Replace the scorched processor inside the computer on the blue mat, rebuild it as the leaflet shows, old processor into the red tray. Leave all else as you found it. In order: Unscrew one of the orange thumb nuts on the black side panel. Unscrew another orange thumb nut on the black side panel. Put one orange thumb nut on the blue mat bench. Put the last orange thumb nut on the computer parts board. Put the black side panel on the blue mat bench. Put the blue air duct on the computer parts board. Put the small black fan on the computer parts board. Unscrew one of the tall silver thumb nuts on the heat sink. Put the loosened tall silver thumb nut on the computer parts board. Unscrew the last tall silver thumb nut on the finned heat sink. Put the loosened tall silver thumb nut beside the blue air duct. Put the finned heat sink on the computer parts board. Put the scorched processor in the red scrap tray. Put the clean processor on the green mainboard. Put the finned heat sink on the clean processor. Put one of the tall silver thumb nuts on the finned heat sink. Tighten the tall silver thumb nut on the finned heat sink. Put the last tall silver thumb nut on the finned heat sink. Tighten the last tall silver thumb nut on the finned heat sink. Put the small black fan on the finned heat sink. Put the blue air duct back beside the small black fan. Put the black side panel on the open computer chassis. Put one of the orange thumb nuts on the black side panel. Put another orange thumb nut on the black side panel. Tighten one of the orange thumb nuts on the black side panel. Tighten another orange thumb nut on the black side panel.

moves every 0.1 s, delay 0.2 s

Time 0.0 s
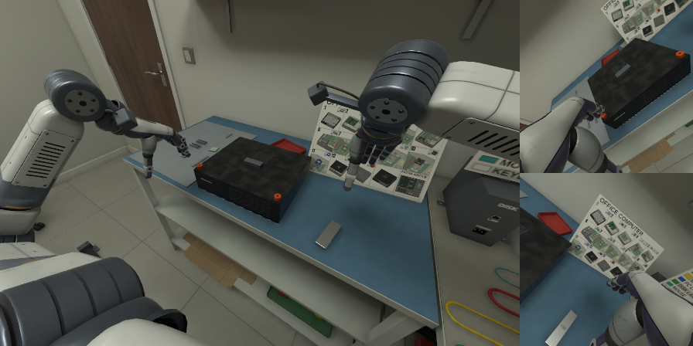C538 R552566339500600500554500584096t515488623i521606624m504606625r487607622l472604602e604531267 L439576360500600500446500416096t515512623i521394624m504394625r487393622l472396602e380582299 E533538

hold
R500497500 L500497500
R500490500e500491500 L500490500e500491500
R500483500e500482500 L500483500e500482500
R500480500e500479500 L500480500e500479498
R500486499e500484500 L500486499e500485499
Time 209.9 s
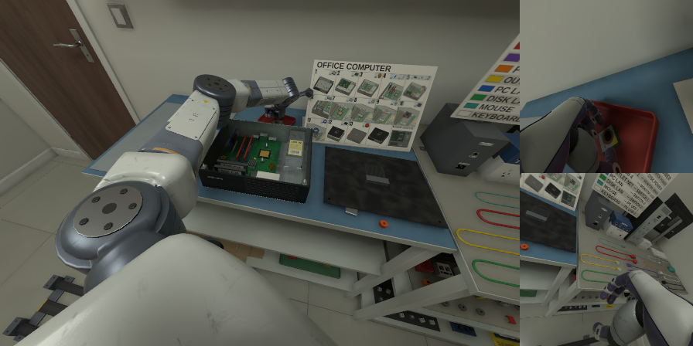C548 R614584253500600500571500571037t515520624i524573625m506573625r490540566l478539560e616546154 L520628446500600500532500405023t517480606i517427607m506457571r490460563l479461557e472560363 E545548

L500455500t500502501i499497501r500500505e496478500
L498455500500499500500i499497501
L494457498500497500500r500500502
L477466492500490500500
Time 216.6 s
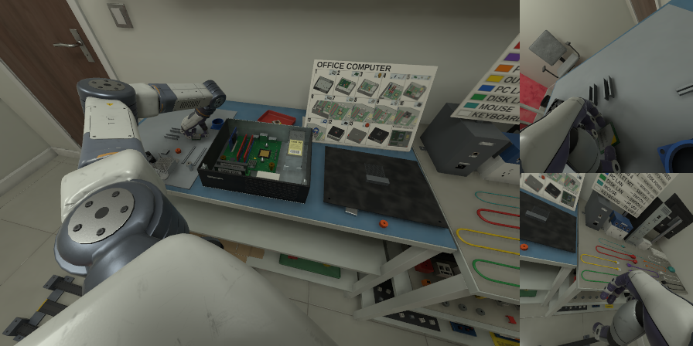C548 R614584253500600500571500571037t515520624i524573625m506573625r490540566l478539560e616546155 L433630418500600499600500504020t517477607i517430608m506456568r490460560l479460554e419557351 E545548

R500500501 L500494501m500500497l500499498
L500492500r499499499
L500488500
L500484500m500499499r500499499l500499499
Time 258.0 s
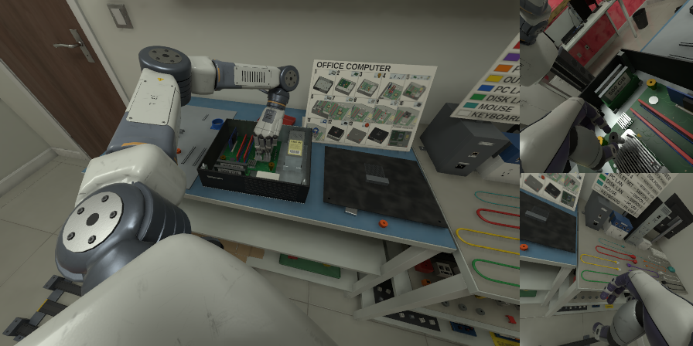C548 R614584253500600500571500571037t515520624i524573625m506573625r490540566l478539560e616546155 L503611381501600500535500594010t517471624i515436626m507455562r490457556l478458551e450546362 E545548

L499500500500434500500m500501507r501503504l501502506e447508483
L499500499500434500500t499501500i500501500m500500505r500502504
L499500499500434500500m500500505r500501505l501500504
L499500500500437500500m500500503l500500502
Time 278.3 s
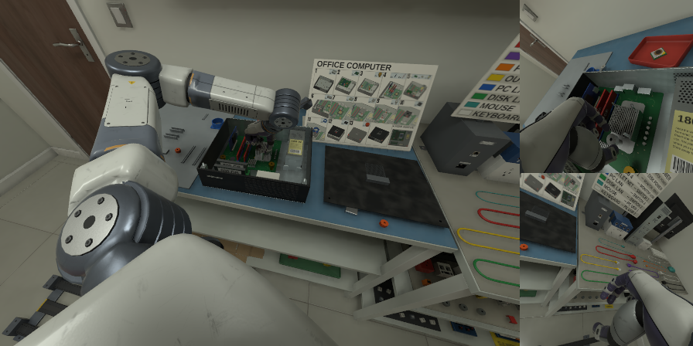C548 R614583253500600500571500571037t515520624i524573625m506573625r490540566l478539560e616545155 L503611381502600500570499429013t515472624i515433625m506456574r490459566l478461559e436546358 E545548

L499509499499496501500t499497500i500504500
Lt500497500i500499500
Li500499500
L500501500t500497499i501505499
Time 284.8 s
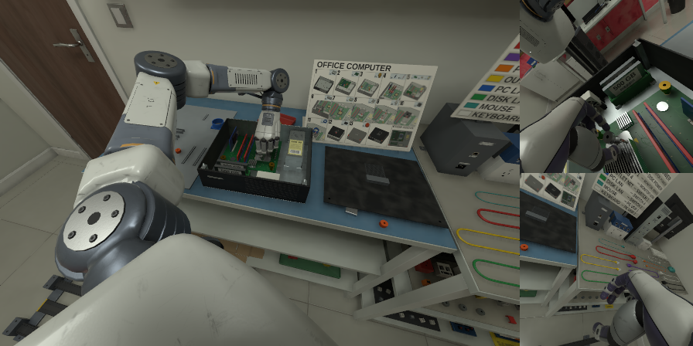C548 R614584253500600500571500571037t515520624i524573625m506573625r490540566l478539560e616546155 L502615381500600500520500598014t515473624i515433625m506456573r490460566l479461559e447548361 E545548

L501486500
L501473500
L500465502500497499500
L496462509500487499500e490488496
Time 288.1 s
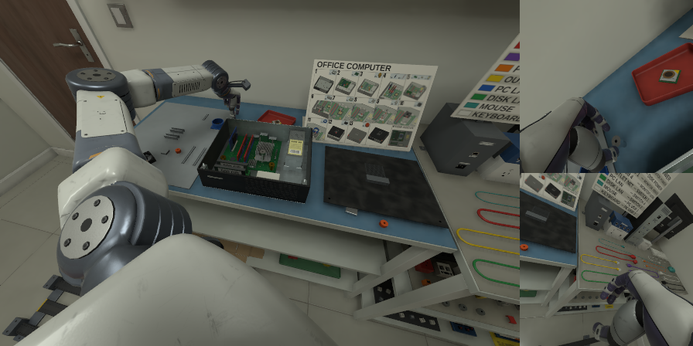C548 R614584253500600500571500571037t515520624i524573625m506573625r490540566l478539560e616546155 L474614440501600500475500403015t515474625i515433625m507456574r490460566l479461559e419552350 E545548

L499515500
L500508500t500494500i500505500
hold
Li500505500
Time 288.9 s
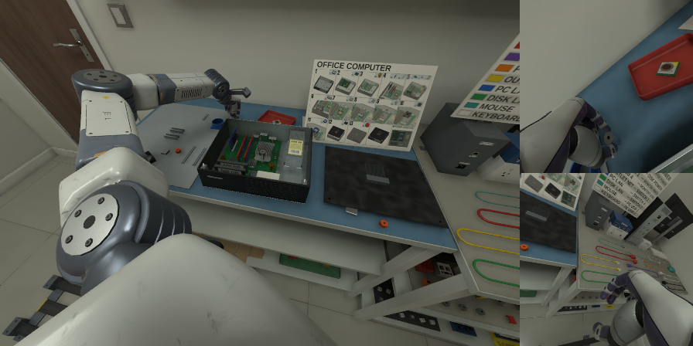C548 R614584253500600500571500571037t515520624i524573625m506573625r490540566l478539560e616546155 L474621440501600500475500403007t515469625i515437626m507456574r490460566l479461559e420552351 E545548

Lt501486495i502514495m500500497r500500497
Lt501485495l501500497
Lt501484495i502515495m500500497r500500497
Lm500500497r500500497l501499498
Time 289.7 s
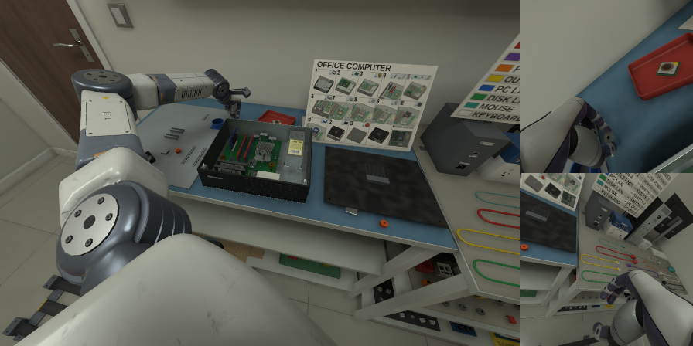C548 R614584253500600500571500571037t515520624i524573625m506573625r490540566l478539560e616546155 L474621440501600500475500403005t515467624i515439626m507456569r490460561l479460555e420553351 E545548

L500499500
L500493500t503485496m500500497r500499498l500499498
L500484500
L500471500
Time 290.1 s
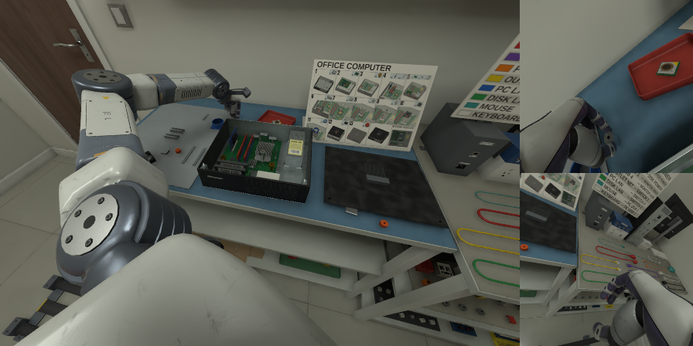C548 R614584253500600500571500571037t515520624i524573625m506573625r490540566l478539560e616546155 L474621440501600500475500403005t514467624i517439626m507456566r490459558l479460553e420552351 E545548

L500462500t503485495m500499498r499499499l500499499
L500457499
L502457497500498501500
L509459491500488501500r500498499
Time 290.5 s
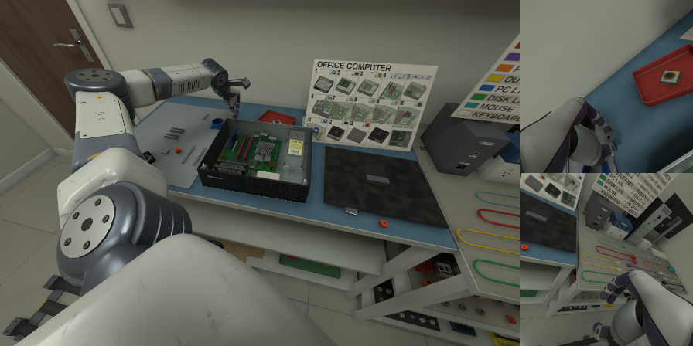C548 R614584253500600500571500571037t515520624i524573625m506573625r490540566l478539560e616546155 L474611440501600500475500403005t515467625i517439626m507455563r490459557l478459552e419552350 E545548

L516465482500476500500
L524477473500464500500
L528490468500457500500
L533499464500451501500
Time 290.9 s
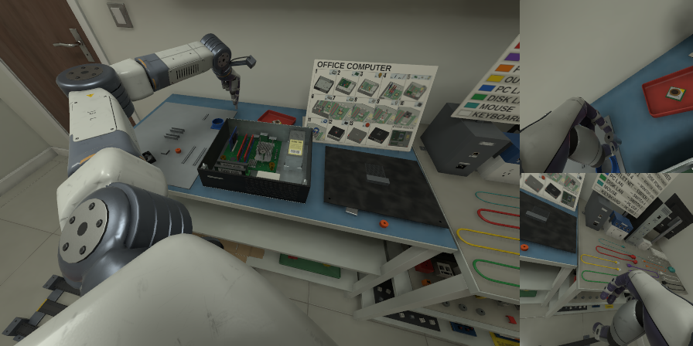C548 R614584253500600500571500571037t515520624i524573625m506573625r490540566l478539560e616546155 L477595436500600500490500401005t516467624i517439626m507455562r490457556l478458551e419549350 E545548

L535501461499447501500e548480520
L536501460499446501500e558478520
L536501459499445501500e562482517
L536504459499445501500e564489514
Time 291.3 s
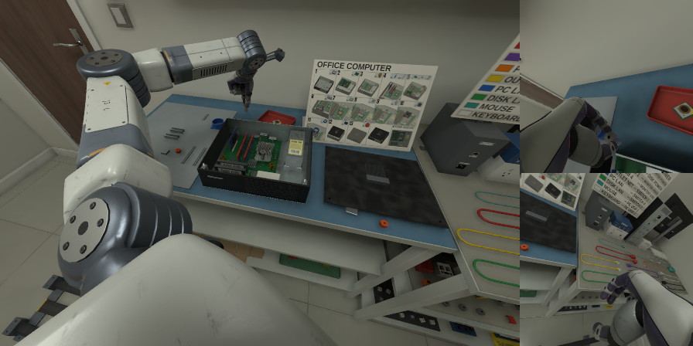C548 R614584253500600500571500571037t515520624i524573625m506573625r490540566l478539560e616545155 L488592423501600500551500414005t516467624i517439626m507455562r490457556l478458551e430544355 E545548

L536508459499445501500e563486508
L529517467499456501500e551490504
L519526477499470501500e535500503
L509534489499485500500e517511503
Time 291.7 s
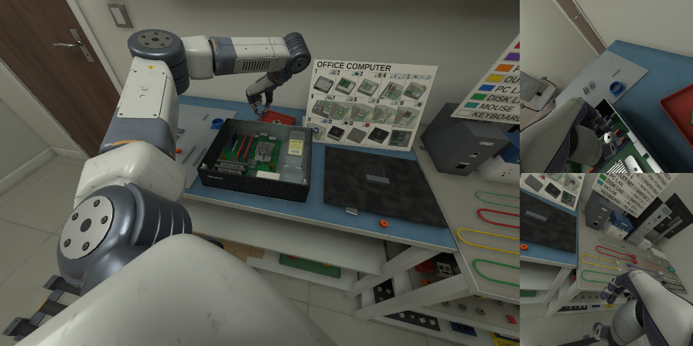C548 R614584253500600500571500571037t515520624i524573625m506573625r490540566l478539560e616545155 L502593407501600501595500470005t516467624i517439626m507455562r490457556l478458551e453538361 E545548

L503537496
L500528499500498500500
L500514500
hold
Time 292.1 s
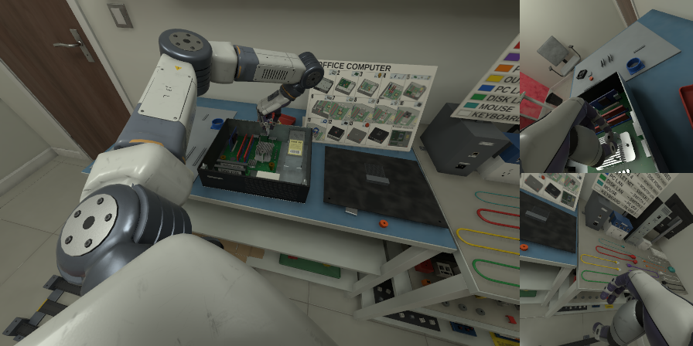C548 R614584253500600500571500571037t515520624i524573625m506573625r490540566l478539560e616546155 L507605401500600500600500498005t516467624i517439626m507455562r490457556l478458551e463540362 E545548

hold
hold
L499501500
L499503500t503485495
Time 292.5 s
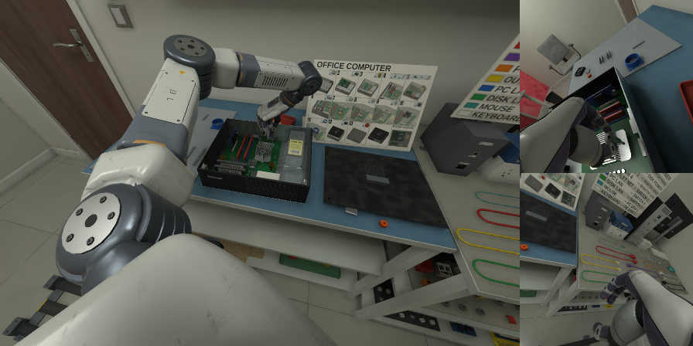C548 R614584253500600500571500571037t515520624i524573625m506573625r490540566l478539560e616546155 L507608401499600501600501498005t516467624i517439626m507455562r490457556l478458551e464542362 E545548

L499504499
L499505499
L498506499
L499507499
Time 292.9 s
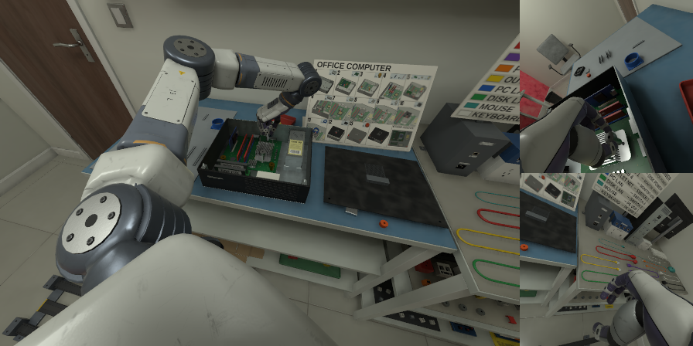C548 R614584253500600500571500571037t515520624i524573625m506573625r490540566l478539560e616546155 L507609401499600501600501498005t516467624i517439626m507455562r490457556l478458551e463542362 E545548

L499506499
L500505500
L500504500
L500504500
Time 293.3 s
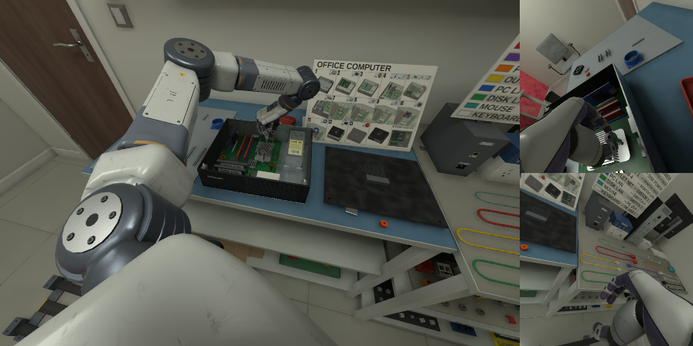C548 R614584253500600500571500571037t515520624i524573625m506573625r490540566l478539560e616546155 L507612401500600501600501498005t517467624i517439626m507455562r490457556l478458551e463543362 E545548

L500504500
L500503500
hold
hold
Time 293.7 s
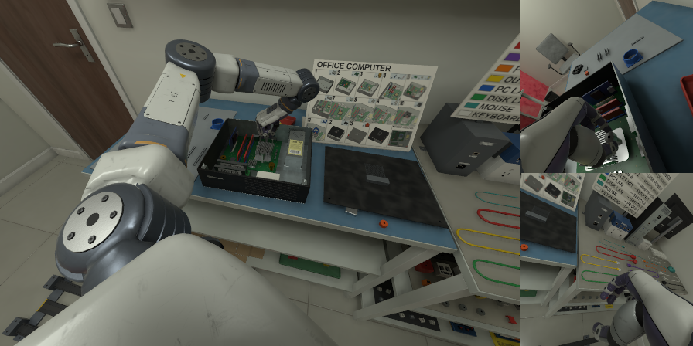C548 R614584253500600500571500571037t515520624i524573625m506573625r490540566l478539560e616546155 L506614401499600501600501498005t517467624i517439626m507455562r490457556l478458551e463544363 E545548

hold
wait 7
L499500501499525499500
L499500501499549499500e469492497
L499500501499564499500
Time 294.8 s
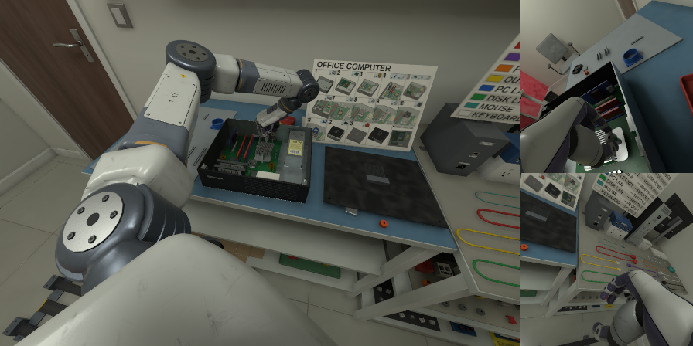C548 R614584253500600500571500571037t515520624i524573625m506573625r490540566l478539560e616546155 L507614401499600501600501497006t517468625i517440626m507455562r490457556l478458551e463544363 E545548

L500501501500566499500
L500501501500565499500
L500500501501566499500
L501500501501565499500
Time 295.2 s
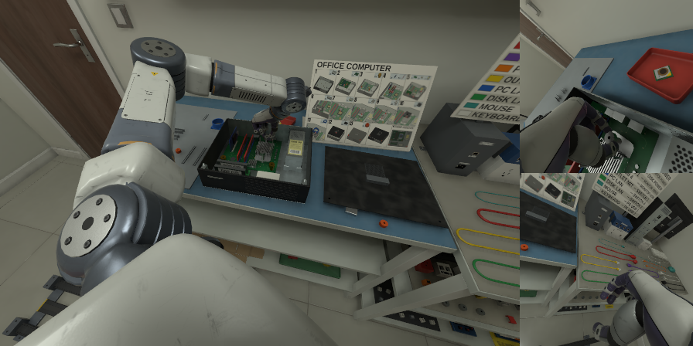C548 R614584253500600500571500571037t515520624i524573625m506573625r490540566l478539560e616546155 L506614401500600499564499423006t517468625i516440626m507455562r490457556l478458551e448542361 E545548

L501501500501564499500
L501500500500559499500
L501500500500553499500
L501500500500548499500
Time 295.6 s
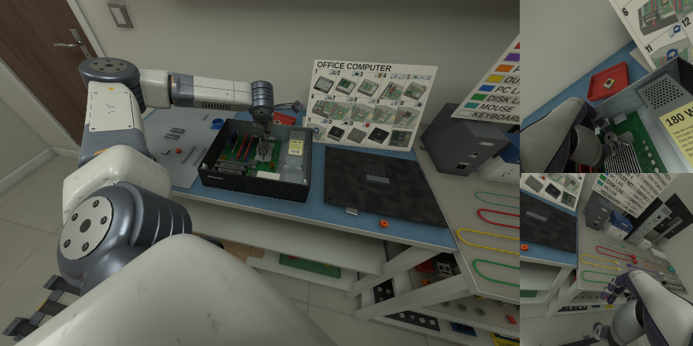C548 R614584253500600500571500571037t515520624i524573625m506573625r490540566l478539560e616546155 L507614401500600499482499402006t517467624i516439626m507455562r490457556l478458551e426548354 E545548

L501500500500544499500
L501500500500541499500
L501500500500540499500t501485496
L501500500501540499500
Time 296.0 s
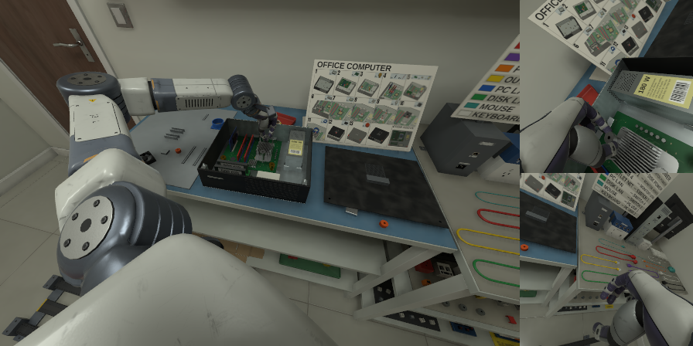C548 R614584253500600500571500571037t515520624i524573625m506573625r490540566l478539560e616546155 L507614401500600499427499432006t517467624i516439626m507455562r490457556l478458551e416553348 E545548

L501500500500541499500
L501501500500542499500
L501501499500546500500
L501501499500550500500
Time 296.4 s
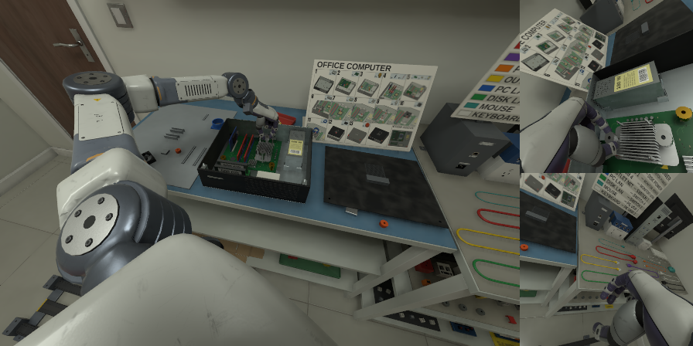C548 R614584253500600500571500571037t515520624i524573625m506573625r490540566l478539560e616546155 L507614401500600499402500480006t517468625i516440626m507455562r490457556l478458551e418553350 E545548

L500501499500556500500
L500501499500561499500e557500523
L500501499500565499500
L500501499501566500500e568500516
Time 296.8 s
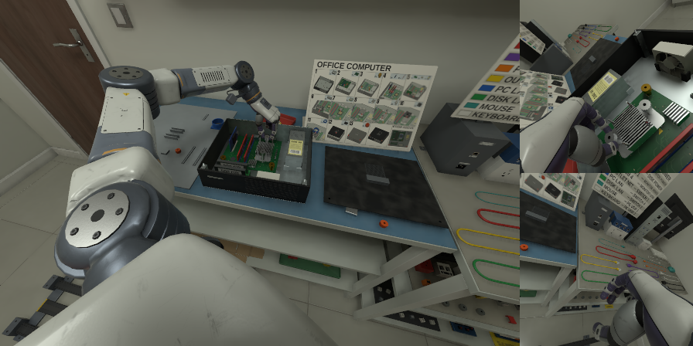C548 R614584253500600500571500571037t515520624i524573625m506573625r490540566l478539560e616546155 L507614401501600499412501547006t517468625i516440626m507455562r490457556l478458551e431553356 E545548

L500501499501565501500
L500501499501566501500
L500498499500555502500t500491497i501508497e545498501
L499493499500532502500t500499500i500501500
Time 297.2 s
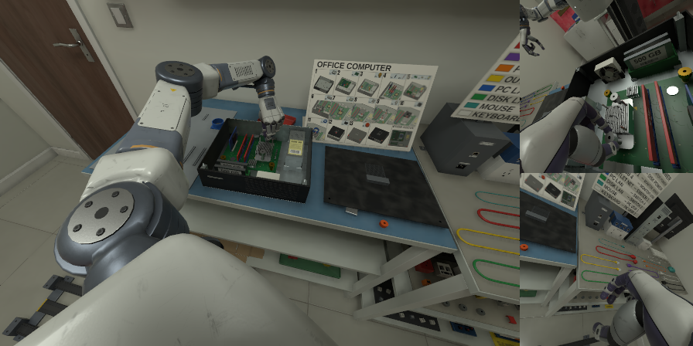C548 R614584253500600500571500571037t515520624i524573625m506573625r490540566l478539560e616545155 L507614401502600500480501598006t518468625i517440626m507455562r490457556l478458551e455553363 E545548

L499490500500500502500t499502500i500498500
L498491501501468501500t499503500i500496500e478496500
L498496501501446501500t499505499i500493499m500500502r500501502l500501501e457497498
L498500501500436501500t498504499i499495500m500501506r500502503l501502503e441499494
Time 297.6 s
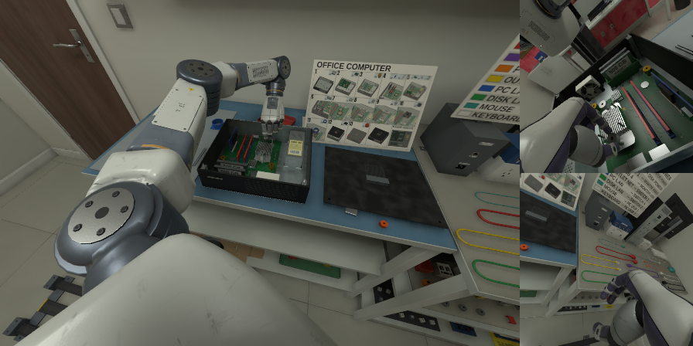C548 R614584253500600500571500571037t515520624i524573625m506573625r490540566l478539560e616546155 L507612400501600499510501599008t518470625i517439626m507455562r490457556l478458551e466553363 E545548

L499501501499433500500r500502507l501502506
L499499501500433500500t498500500m500500506r500500505l501502504e430500483
L499499500500434499500i499500500m499499504r500501503l500500502
L499499499500439499500m499499503r500500502l500500502
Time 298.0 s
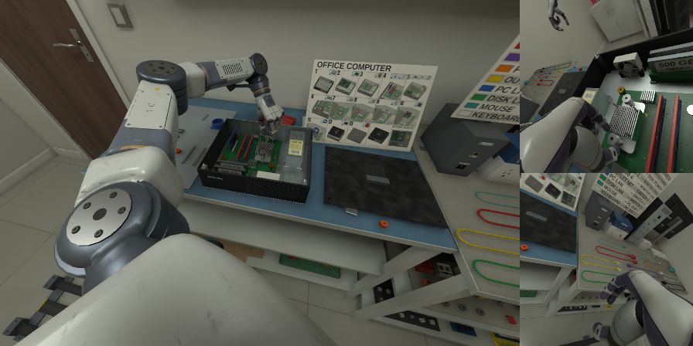C548 R614584253500600500571500571037t515520624i524573625m506573625r490540566l478539560e616546155 L507612401500600499432500574015t516474624i516433626m507456568r490459561l479460555e447552361 E545548

L500500499500443499500m500500502r500500502l500500502
L501500500501449499500m500500502r500500502l501501502e465500480
L501500500501454499500r500500502l500500502
L500499499501457499500m500500502
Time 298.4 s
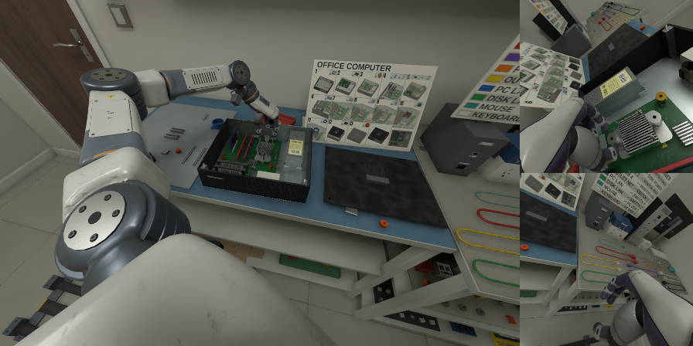C548 R614584253500600500571500571037t515520624i524573625m506573625r490540566l478539560e616546155 L507611401500600499400500503015t515473625i515433626m506455571r490459564l478461558e424553353 E545548

L500500499500459500500r500501501l500500501
L500500499500459500500m500501501r500501501
L500500499500459500500t502501500m500501501
L501500500500457500500
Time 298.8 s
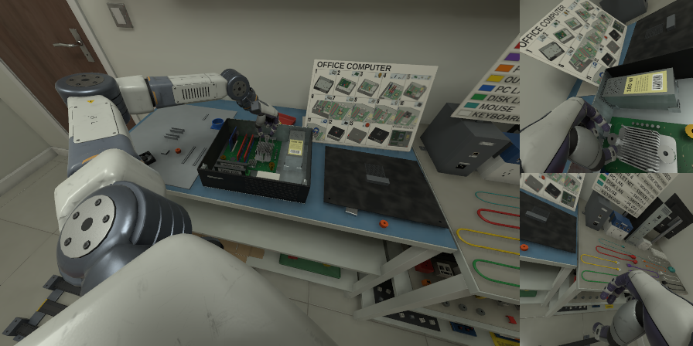C548 R614584253500600500571500571037t515520624i524573625m506573625r490540566l478539560e616546155 L507611401500600499415500447014t514473624i515433626m506455573r490459566l478461559e416553348 E545548

L501500500500454500500
L501500500500450501500
L501500500500445501500
L501500500499439501500t499500500e547484523
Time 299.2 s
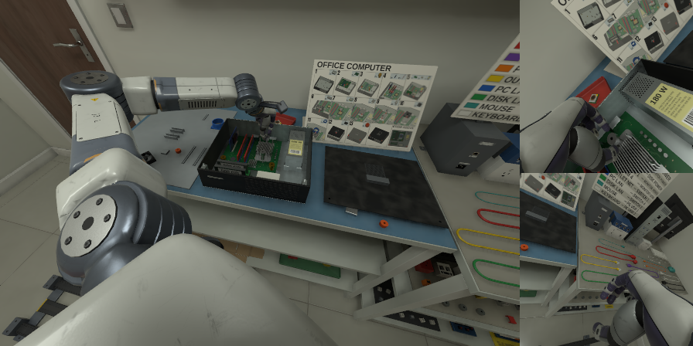C548 R614584253500600500571500571037t515520624i524573625m506573625r490540566l478539560e616546155 L507611401501600499460500408014t515473624i515433626m506456574r490460566l479461559e417552349 E545548

L500501501499435501500
L500500501500434501500
L500501500499434502500e561494517
L500500499499434502500
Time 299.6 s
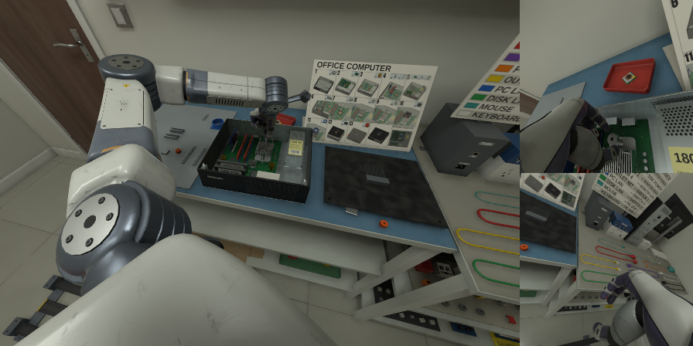C548 R614584253500600500571500571037t515520624i524573625m506573625r490540566l478539560e616546155 L507611401502600499539499408014t515473624i515433626m506456574r490460566l479461559e433548357 E545548

L500500499498434502500e552499508
L501502498498438501500t500495500i500506500e547494504
L501506499499459501500
L501509500500482501500t500495500i500506500
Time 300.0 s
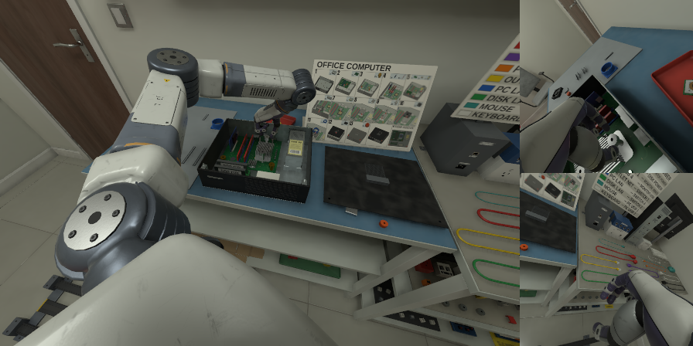C548 R614584253500600500571500571037t515520624i524573625m506573625r490540566l478539560e616545155 L506611401501600500596499472014t515473624i515433626m506456574r490460566l479461559e454547362 E545548

L499509499t500496500i501506500
Lt501500500i500502500
Lt501495499i501507498r500500499
Lt501489497i502511496m500500497r500500497l501499498
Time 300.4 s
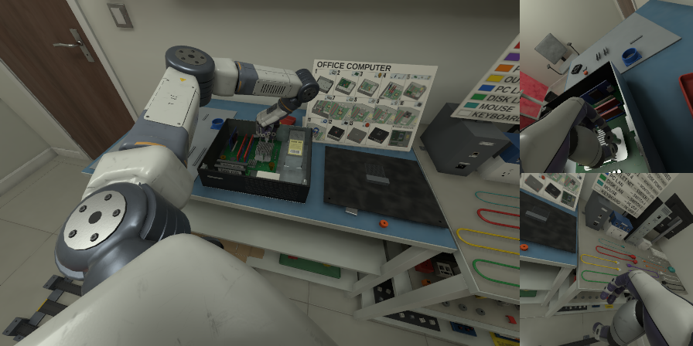C548 R614584253500600500571500571037t515520624i524573625m506573625r490540566l478539560e616546155 L507614401500600500600500498007t515469625i515438626m506456574r490460566l479461559e463546363 E545548

Lt501485495i502515494
Lm500500497r500500497l501500497
Lt501485495i503515495m500500497r500500497l501500497
Lm500500497
Lm500500497r500500497l500500498
Lm500500497r500500497l500500498
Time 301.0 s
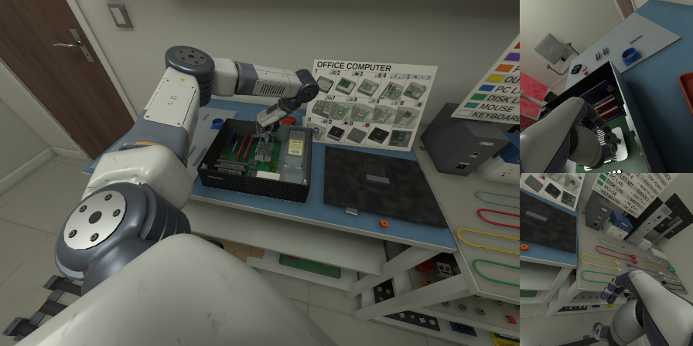C548 R614584253500600500571500571037t515520624i524573625m506573625r490540566l478539560e616546155 L507614401500600500600500497005t515468624i516440625m507456570r490460562l479461556e462546363 E545548

hold
Lm500500497r500499497l500499498
hold
Lm500500497l500499498
L500500500500504500500
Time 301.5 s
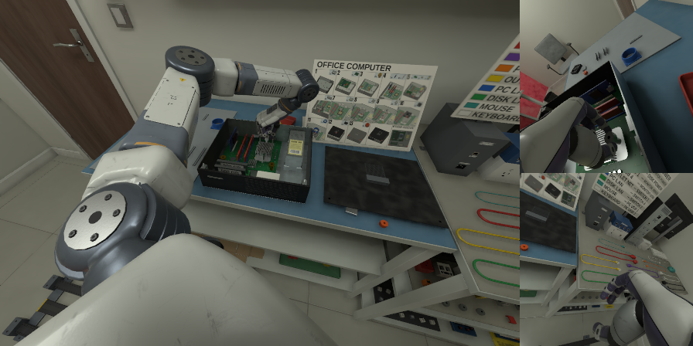C548 R614584253500600500571500571037t515520624i524573625m506573625r490540566l478539560e616546155 L507614401500600500600500497005t515468624i517439626m507456566r490460558l479460553e462546363 E545548

L500500501500524499500m500499498r499499499l500499499
L500500501500547499500e471491497
L500500501500561499500
L500500500501565500500t503486496r500498499e453495492
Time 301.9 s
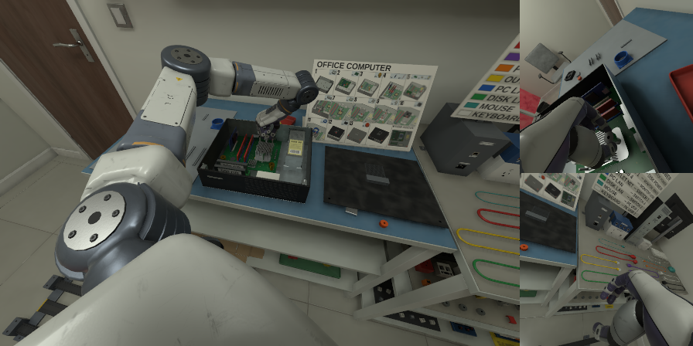C548 R614584253500600500571500571037t515520624i524573625m506573625r490540566l478539560e616546155 L507614401501600499597499478005t514467624i516439626m507455563r490459556l478459551e460546363 E545548

L501500500501565500500
L501500500500565499500
L501500500500564499500e441513480
L501501500500564499500
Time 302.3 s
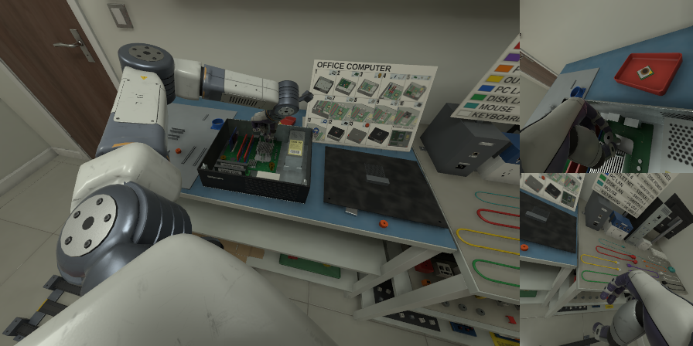C548 R614584253500600500571500571037t515520624i524573625m506573625r490540566l478539560e616546155 L507614401500600500545500411005t515468624i516439626m507455563r490457556l478459551e443544360 E545548

L501500499501560499500
L501500499501554499500
L501500500501548499500
L501500500500544499500
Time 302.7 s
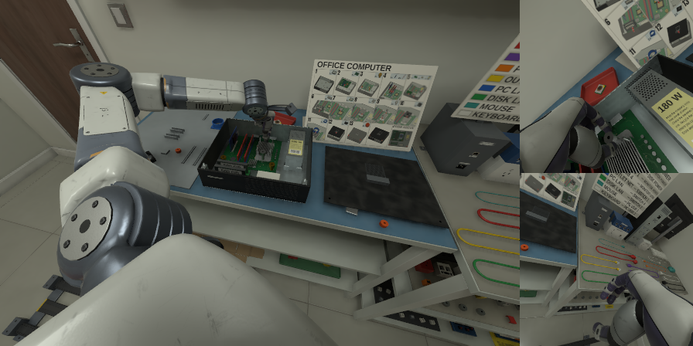C548 R614584253500600500571500571037t515520624i524573625m506573625r490540566l478539560e616546155 L507614401500600499464499407005t515467624i516439626m507455563r490457556l478459551e422550352 E545548

L501500500500542499500
L501500500500540499500
L501501500500540500500
L501500499500540500500
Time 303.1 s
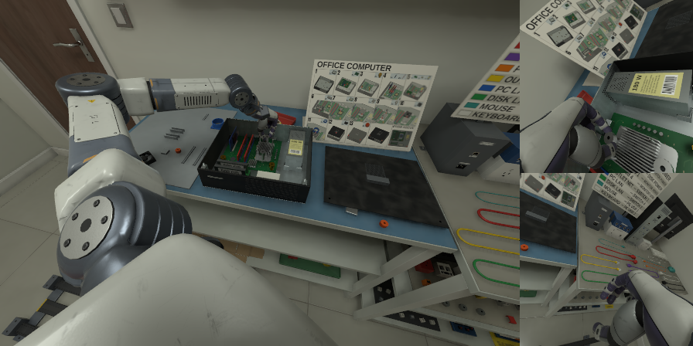C548 R614584253500600500571500571037t515520624i524573625m506573625r490540566l478539560e616546155 L507614401500600499418500443006t515468624i516440626m507455563r490457556l478459551e416553348 E545548

L501501499500540500500
L500501499500544499500
L500501499500550500500t503485495i501514495
L500501499500556500500
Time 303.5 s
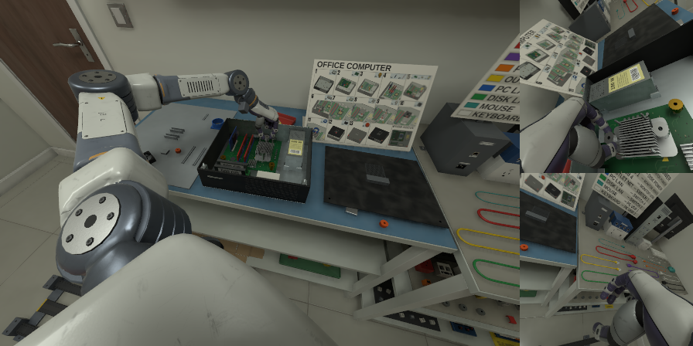C548 R614584253500600500571500571037t515520624i524573625m506573625r490540566l478539560e616545155 L507614401500600499400500492006t515468624i517440626m507455563r490457556l478459551e420552351 E545548

L500501499500560500500e554498521
L500501499500563499500
L500500500501565500500
L500501499501566500500e567502512
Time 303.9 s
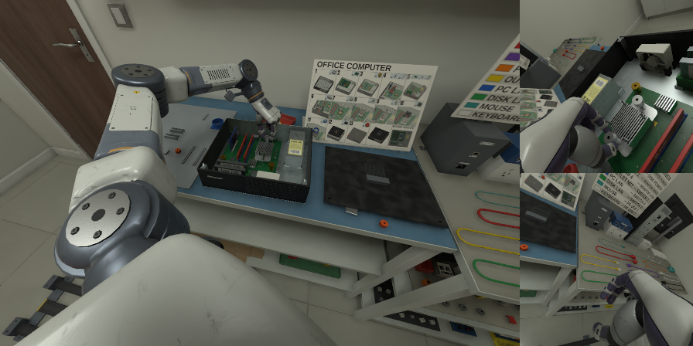C548 R614584253500600500571500571037t515520624i524573625m506573625r490540566l478539560e616546155 L507614401501600500423501563005t516468624i515440626m507455563r490457556l478459551e436553358 E545548

L500501499501566501500
L500498500500556501500t500491498i501509498
L499492500500534502500t499498500i500501500
L499489501500503502500t499501500i500498500e505492499
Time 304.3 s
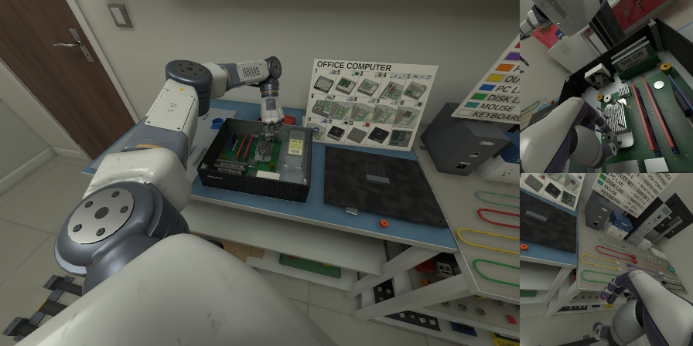C548 R614584253500600500571500571037t515520624i524573625m506573625r490540566l478539560e616545155 L507614401502600500500500600006t518468624i516440625m507455563r490457556l478459551e460553363 E545548

L499490501501470501500t499503499i500496499e479493499
L499496501501447501500t500504499i500495499e458498498
L498500501500436501500t499504500i499495500m500501504r500502504l500501502e441499494
L499500501500434500500l501502505
